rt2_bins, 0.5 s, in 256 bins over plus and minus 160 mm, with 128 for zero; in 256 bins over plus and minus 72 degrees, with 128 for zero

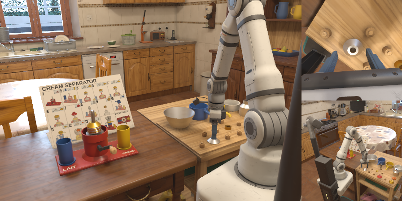R 379 -168 56, -1 0 -100, 62 -78 -1, 69. Base. Camera -256 676 582, 75 -57 -33, -61 -79 -3

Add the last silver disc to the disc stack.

0 129 125 111 128 128 128 96 128 128 128
